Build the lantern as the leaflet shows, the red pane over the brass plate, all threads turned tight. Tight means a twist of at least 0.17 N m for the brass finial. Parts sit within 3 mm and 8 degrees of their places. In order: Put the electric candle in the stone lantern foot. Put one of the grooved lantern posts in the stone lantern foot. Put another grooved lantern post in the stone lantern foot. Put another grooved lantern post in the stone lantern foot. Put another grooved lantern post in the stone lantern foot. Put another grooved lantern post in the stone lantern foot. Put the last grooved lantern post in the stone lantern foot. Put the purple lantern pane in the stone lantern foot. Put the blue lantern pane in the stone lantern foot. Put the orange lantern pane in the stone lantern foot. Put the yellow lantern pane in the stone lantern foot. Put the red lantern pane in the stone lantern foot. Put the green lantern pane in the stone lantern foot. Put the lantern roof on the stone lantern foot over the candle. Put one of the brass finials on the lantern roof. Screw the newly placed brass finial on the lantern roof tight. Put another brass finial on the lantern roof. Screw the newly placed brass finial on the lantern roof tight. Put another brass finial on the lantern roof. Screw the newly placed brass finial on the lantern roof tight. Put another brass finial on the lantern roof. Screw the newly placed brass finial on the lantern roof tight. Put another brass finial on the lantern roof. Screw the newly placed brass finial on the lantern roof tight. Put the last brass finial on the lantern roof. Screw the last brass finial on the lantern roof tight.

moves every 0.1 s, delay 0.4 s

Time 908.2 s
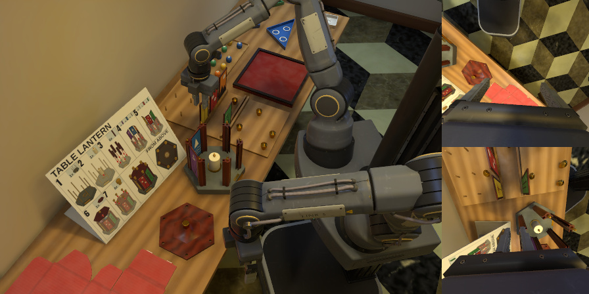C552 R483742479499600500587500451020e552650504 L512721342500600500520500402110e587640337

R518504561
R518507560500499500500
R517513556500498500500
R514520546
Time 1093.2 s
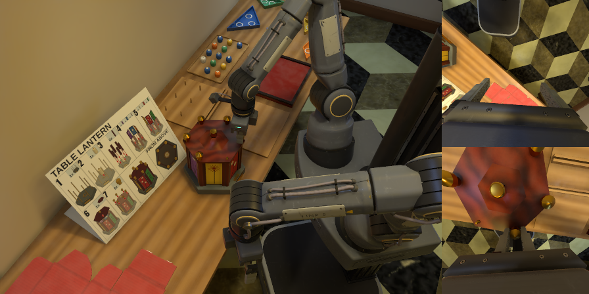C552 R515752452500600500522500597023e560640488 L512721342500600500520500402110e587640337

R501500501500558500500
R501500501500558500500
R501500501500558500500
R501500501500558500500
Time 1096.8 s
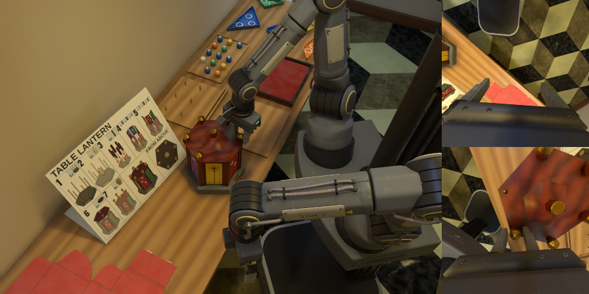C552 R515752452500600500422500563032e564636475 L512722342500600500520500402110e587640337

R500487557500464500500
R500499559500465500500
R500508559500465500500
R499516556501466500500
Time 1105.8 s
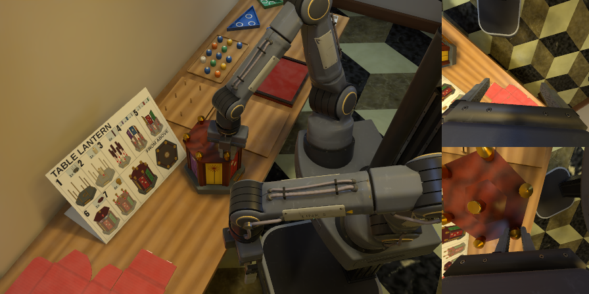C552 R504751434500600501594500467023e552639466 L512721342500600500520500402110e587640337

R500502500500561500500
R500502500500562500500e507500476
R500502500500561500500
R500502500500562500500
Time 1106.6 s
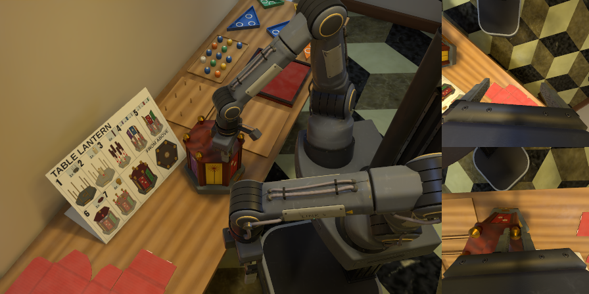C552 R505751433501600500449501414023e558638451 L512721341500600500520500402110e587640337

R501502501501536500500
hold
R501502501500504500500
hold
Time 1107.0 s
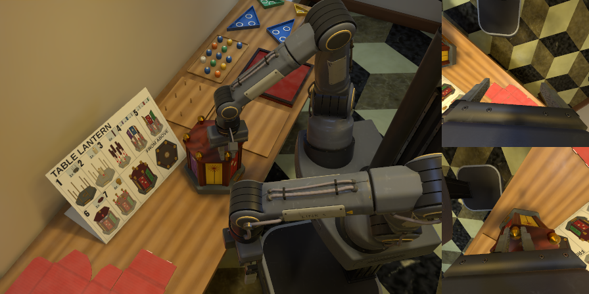C552 R504751433501600499401501486023e561639441 L512722341500600500520500402110e587640337

R501502501500500500510
R501502501500495500507
R501502501500487500500
R501502501500470500500
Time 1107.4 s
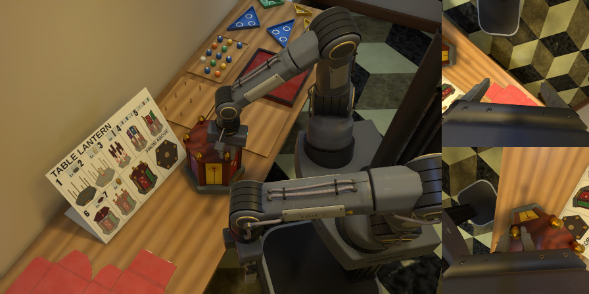C552 R504751433501600499402501517023e563640436 L512722341500600500520500402110e587640337

R501502501500453500500
R501499500500444500500
R501498500500444500500e492497521
R501499501500443500500
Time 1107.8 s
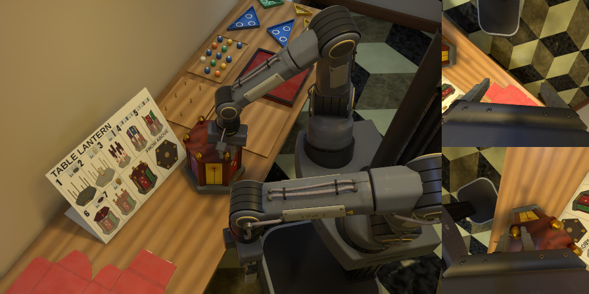C552 R504751433501600499400501508023e562640438 L512722341500600500520500402110e587640337

R501499501500443500500
R501499501499442500500
R501499500499442500500
R501500500500444500500
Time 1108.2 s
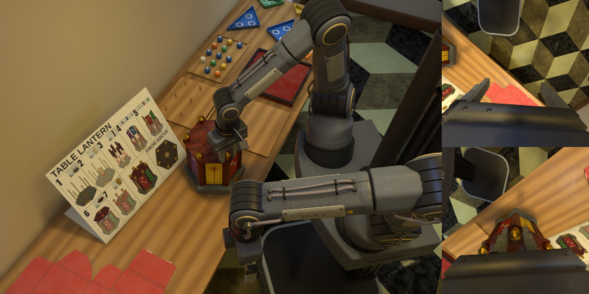C552 R504751433501600500422501437030e559639447 L512721341500600500520500402110e587640337

R501499500500443500500
R501499501500444500500e494502512
R501499501500443500500
R501500500500444500500
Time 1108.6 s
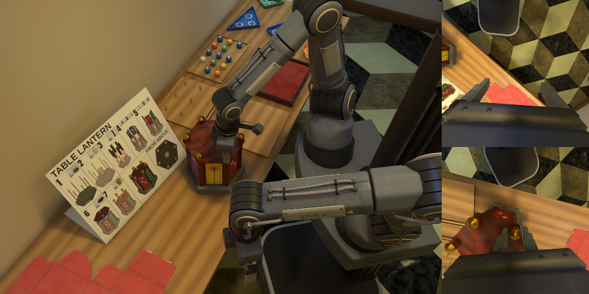C552 R504751433501600500496500400030e555638457 L512721341500600500520500402110e587640337

R501500501500444500500
R501499501500443500500
R501499501499443500500
R501499500499444500500
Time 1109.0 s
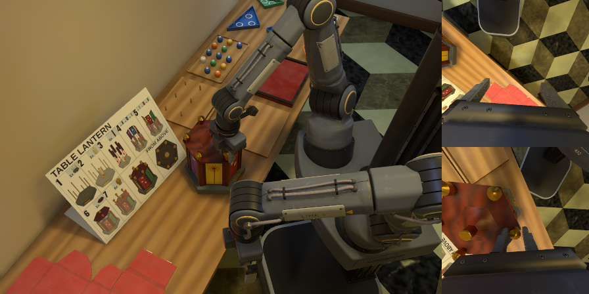C552 R504751433501600501573500431030e553639463 L512721341500600500520500402110e587640337

R501499500500444500500
R501499500500442500500
R500499501499444500500e496503508
R500500501499450500500
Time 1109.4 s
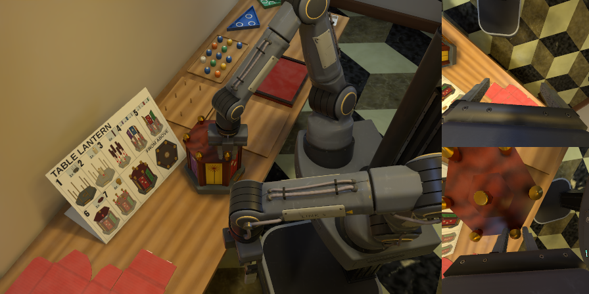C552 R504751433500600501600500509030e550640469 L512721341500600500520500402110e587640337

R501500500500457500470
R501499500500469500500
R501499500500485500500
R501500501500516500500
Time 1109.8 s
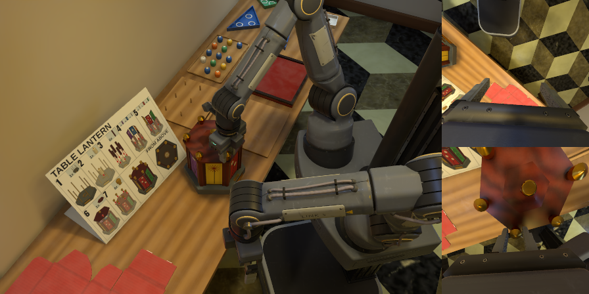C552 R504751433500600500560500580030e548641474 L512721341500600500520500402110e587640337

R501500501500544500500
R501500500500557500500
R501500500500560501500
R501500500500561501500
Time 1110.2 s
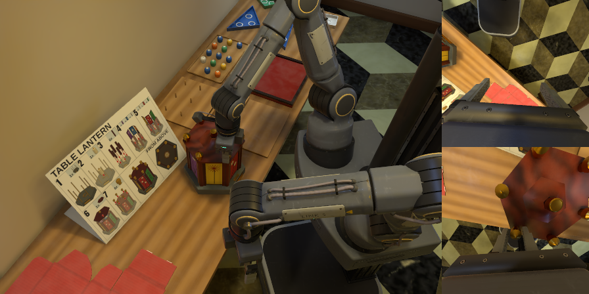C552 R504751433500600500518500598030e547642476 L512721342500600500520500402110e587640337

R501500499500561500500
R501500499500559500500e506497485
R501500499500560500500
R501500499500561500500
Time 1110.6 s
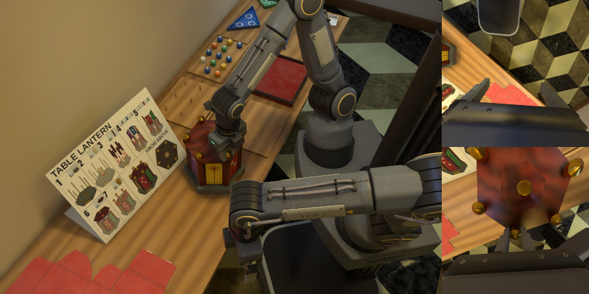C552 R504751433500600500573500569023e549641472 L512721342500600500520500402110e587640337

R501500499500560500500
R501500499500560500500
R501500500500560500500
R501500500500559500500e507498480
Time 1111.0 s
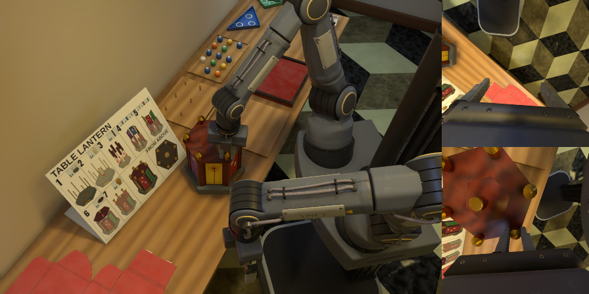C552 R504751434500600500597500475023e552640467 L512722342500600500520500402110e587640337

R501500500500561500500
R500500500500561500500
R500500500500560500500
R501500500500559500500
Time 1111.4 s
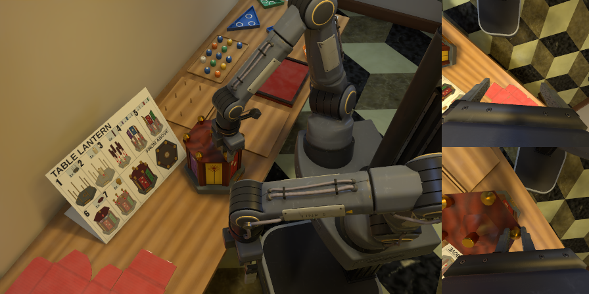C552 R504751433500600500542500409023e554639461 L512721342500600500520500402110e587640337

R501500500500560500500
R501500500500560500500
R501500500500561500500
R501500500501559500500e509507467
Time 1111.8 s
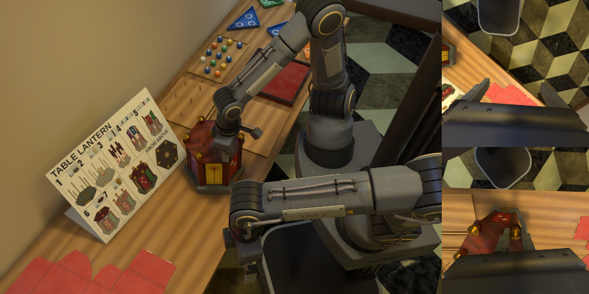C552 R504751433500600500455500410023e557638453 L512721341500600500520500402110e587640337

R501500500500556500500
R501500500500535500500
R501500500500513500500
R501500500500502500500
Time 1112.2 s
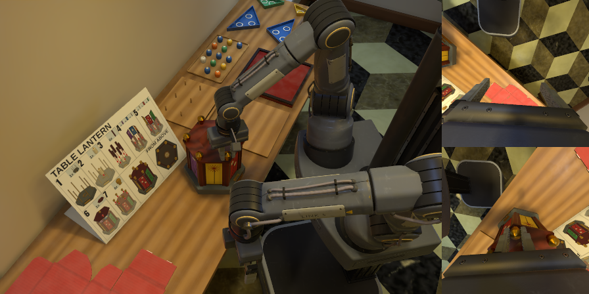C552 R504751433500600500402500478023e561639443 L512721341500600500520500402110e587640337

hold
R501500500500499500510
R501500500500494500507
R501500500500485500500
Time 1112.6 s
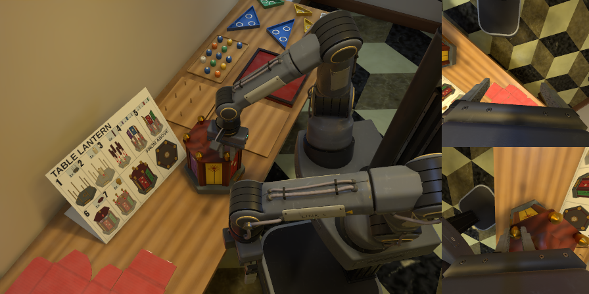C552 R504751433500600500405500532023e564641434 L512721341500600500520500402110e587640337

R501500500500467500500
R501500500500449500500
R501499502500442500500
R501499502500441500500
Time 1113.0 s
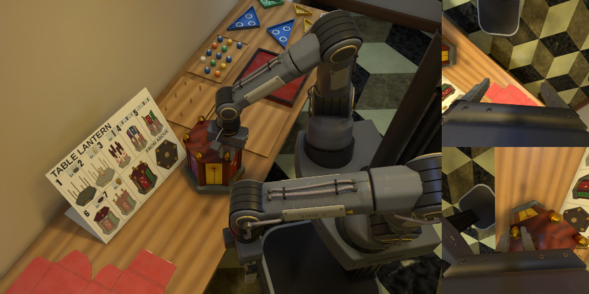C552 R504751433500600500404500527023e563641434 L512721341500600500520500402110e587640337

R501499501500441500500
R501499500500442500500
R501499500500441500500
R501499501500441500500
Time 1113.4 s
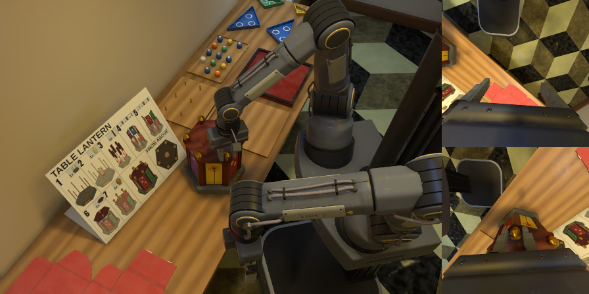C552 R504751433500600500410500456030e560639444 L512722341500600500520500402110e587640337

R500499501500441500500e493501516
R501500501500440500500
R501500500500441500500
R501499501500442500500
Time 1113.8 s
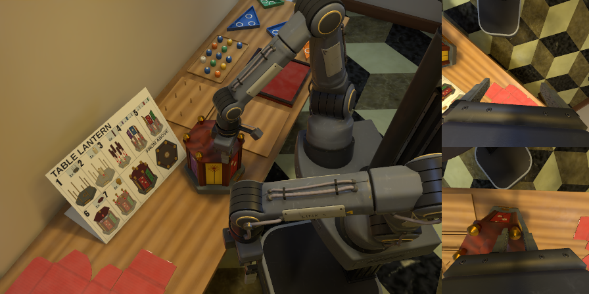C552 R504751433500600500466500406030e557638454 L512722341500600500520500402110e587640337

R501499501500441500500
R501500500500440500500
R501500500500441500500
R501499500500442500500
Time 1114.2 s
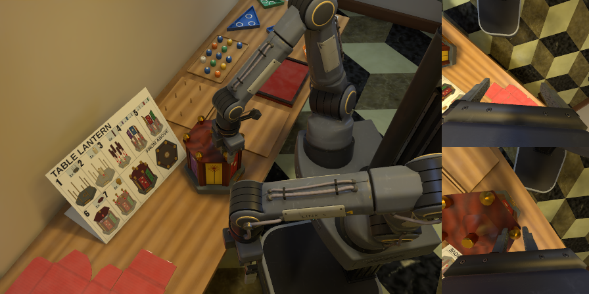C552 R504751433500600500559500419030e554639461 L512721341500600500520500402110e587640337

R501499501500442500500
R501500501500442500500e495503508
R501500500500442500500
R501499500500442500500
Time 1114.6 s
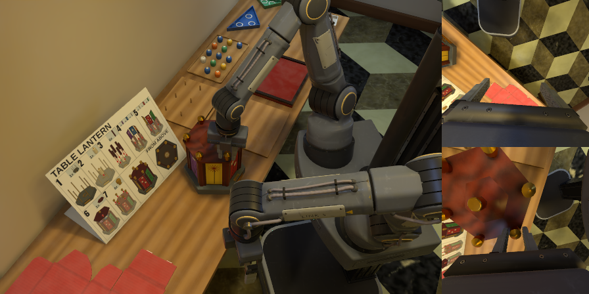C552 R504751433500600500599500483030e551640468 L512721341500600500520500402110e587640337

R501499501500447500500
R501499500500455500470
R501500500500470500500
R501500500499485500500
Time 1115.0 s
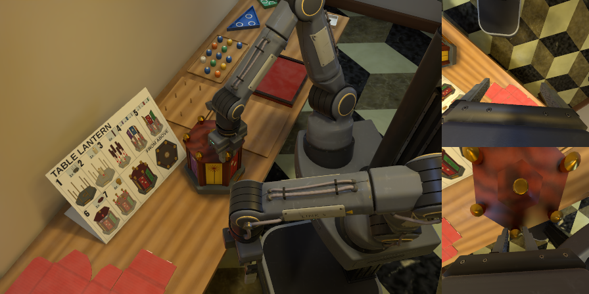C552 R504751433500600500577500564030e549641472 L512721341500600500520500402110e587640337

R501500501499515500500
R501499500500544500500
R501499500500557500500
R501499500500560500500e506496487
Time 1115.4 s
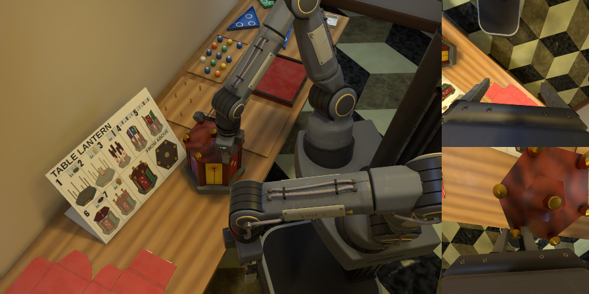C552 R504751433500600500520500598024e547642476 L512721341500600500520500402110e587640337

R501499500500561500500
R501499500500560500500
R501499500500560500500
R501499500500559500500
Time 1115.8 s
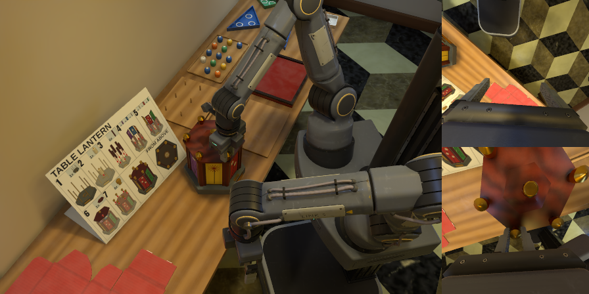C552 R504751433500600500574500568023e548642474 L512722342500600500520500402110e587640337

R501499500500560500500
R501499500500560500500e506497483
R501499500500559500500
R501499500500560500500
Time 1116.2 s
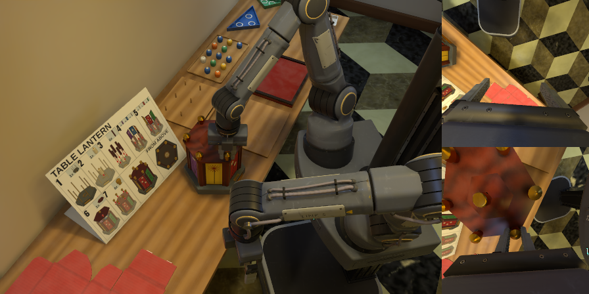C552 R504751433500600500599500485023e551640469 L512721342500600500520500402110e587640337

R501499500500560500500
R501499500500560500500
R501499500500560500500
R501499500500560500500
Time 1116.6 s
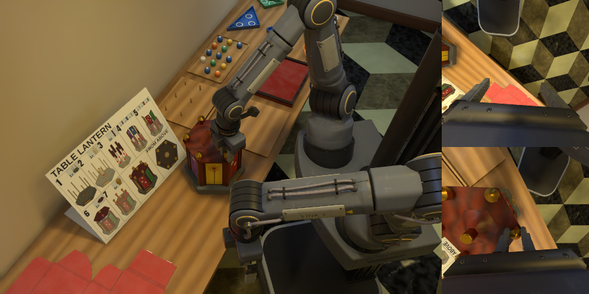C552 R504751433500600500551500414023e553639462 L512721342500600500520500402110e587640337

R501499500500559500500e508501475
R501499500500561500500
R501499500500560500500
R501499500500561500500
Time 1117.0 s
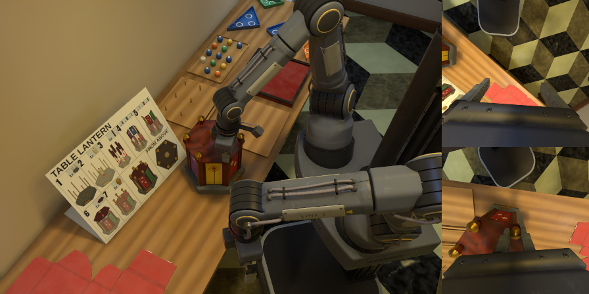C552 R504751433500600500475500403023e556638455 L512722342500600500520500402110e587640337

R501499500500559500500
R501499500500555500500
R501499500500536500500
hold
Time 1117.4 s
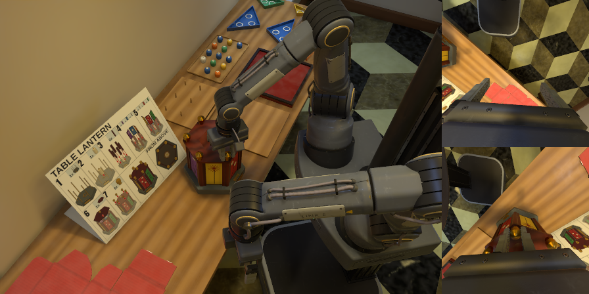C552 R504752433500600500405500469023e560639445 L512721341500600500520500402110e587640337

hold
hold
R501499500500494500510
R501499500500485500507
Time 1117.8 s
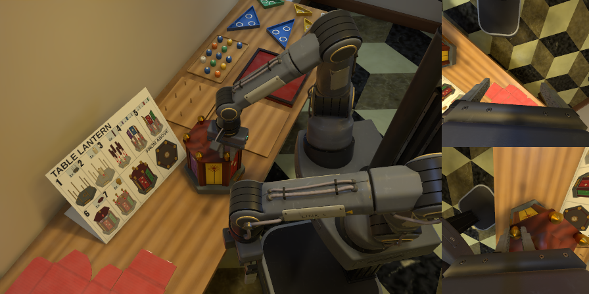C552 R504752433500600500406500533023e563641435 L512721341500600500520500402110e587640337

R501499500500467500500
R501499500500449500500
R501500501500441500500
R501500501500441500500
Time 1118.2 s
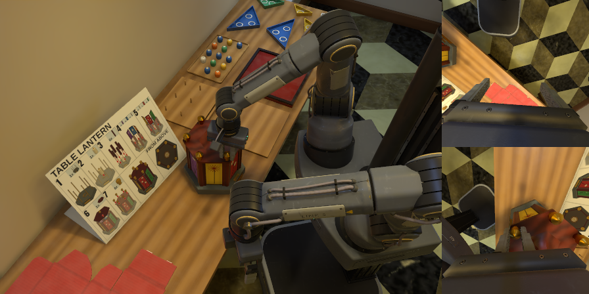C552 R504752433500600500404500528023e563641435 L512721341500600500520500402110e587640337

R501499501500441500500
R501499501500440500500
R501499501500440500500e493500519
R501499501500442500500
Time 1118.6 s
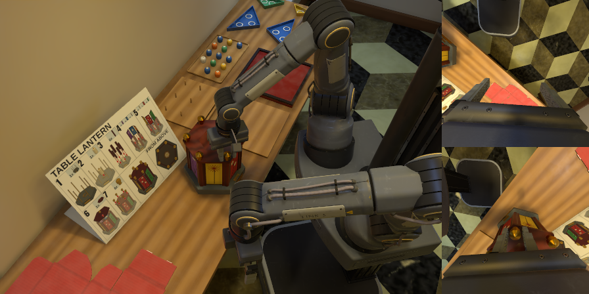C552 R504752433500600500406500467030e560639444 L512722341500600500520500402110e587640337

R501499500500442500500
R501500501500441500500
R501500501500441500500
R501499501500442500500
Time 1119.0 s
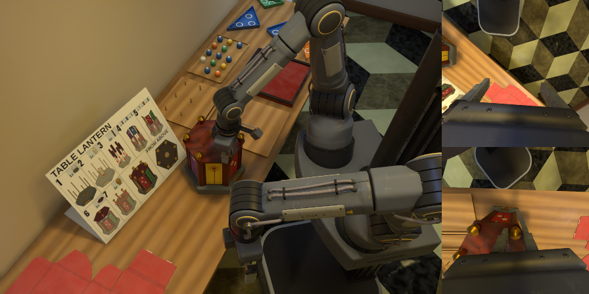C552 R504752433500600500476500403030e557638454 L512722341500600500520500402110e587640337

R501499500500440500500
R501499500500440500500
R501499501500441500500
R501500501500441500500
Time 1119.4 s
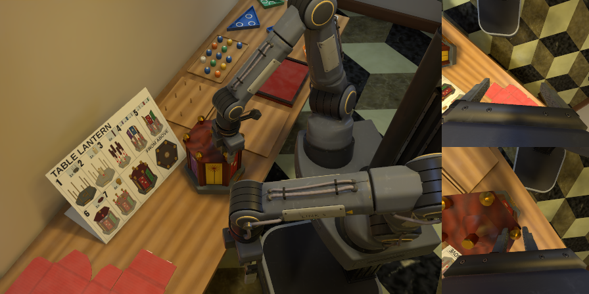C552 R504752433500600500559500419030e554639462 L512721341500600500520500402110e587640337

R501500500500441500500
R501499500500441500500e496502508
R501499501500441500500
R501500500500443500500
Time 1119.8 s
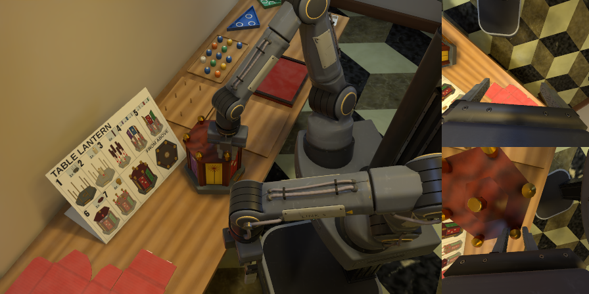C552 R504751433500600500600500494030e551640468 L512721341500600500520500402110e587640337

R500500500500449500500
R500499500499456500470
R501499501499468500500
R502499501500484501500
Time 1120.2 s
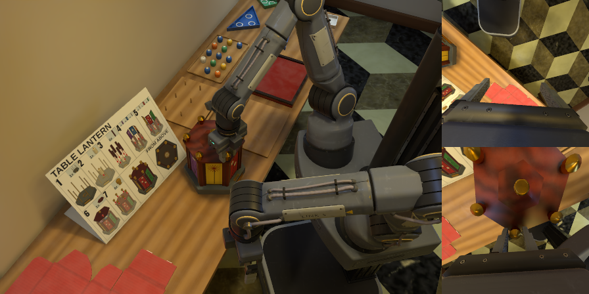C552 R504751433500600500569500573030e549641472 L512721341500600500520500402110e587640337

R501500500500515501500
R501500500500543500500
R501500500500556500500
R501500500500559500500
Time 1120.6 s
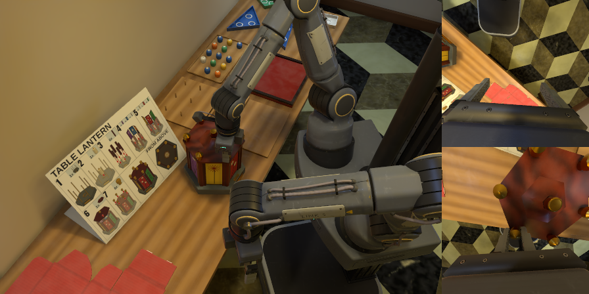C552 R504751433500600500519500598023e547642476 L512722342500600500520500402110e587640337

R501500500500558500500e506496487
R501500500500558500500
R501500500500558500500
R501500500500558500500
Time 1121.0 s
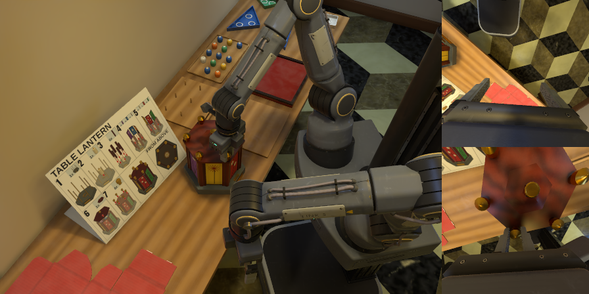C552 R504751434500600500572500570023e548642474 L512721342500600500520500402110e587640337

R501500500500557500500
R501500500500557500500
R501500500500559500500e506497484
R501500500500558500500
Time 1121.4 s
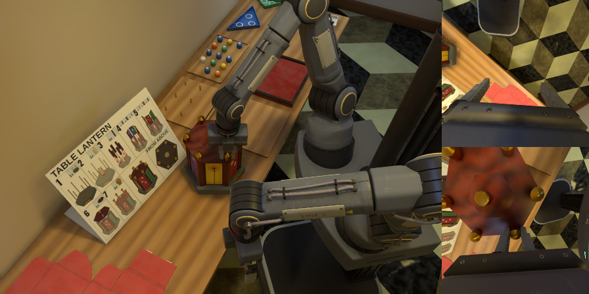C552 R504751434500600500600500490023e551640469 L512721342500600500520500402110e587640337

R501500500500558500500
R500500500500557500500
R500500500500559500500
R500500500500557500500e508500478
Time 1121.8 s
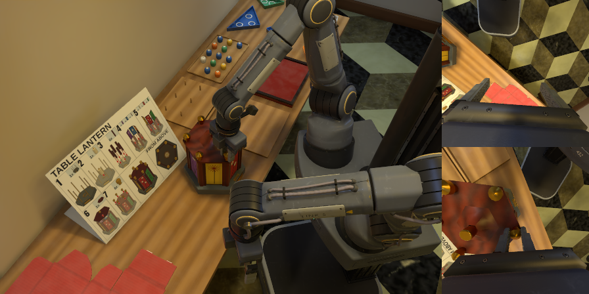C552 R504752433500600500557500418023e553639463 L512721342500600500520500402110e587640337

R500500500500557500500
R501500500500558500500
R501500500500558500500
R501500501500557500500
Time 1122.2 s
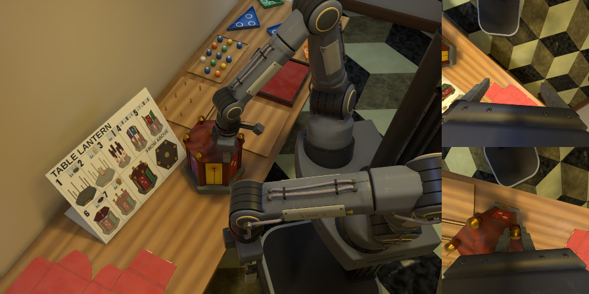C552 R504752433500600500476500403023e556638457 L512721341500600500520500402110e587640337

R501500501501559500500
R501500501501559500500
R501500501500557500500
R501500501500558500500
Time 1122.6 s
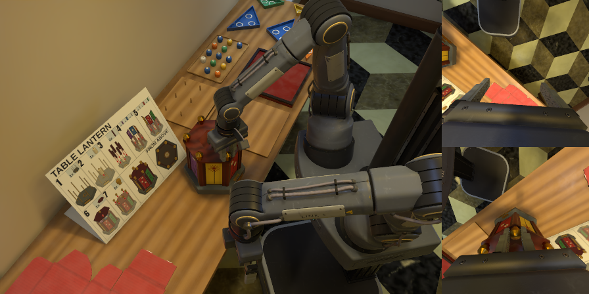C552 R504752433500600500411500454023e559639447 L512721341500600500520500402110e587640337

R501500501500559500500
R501500500500557500500
R501500500500541500500
R501500501500525500500
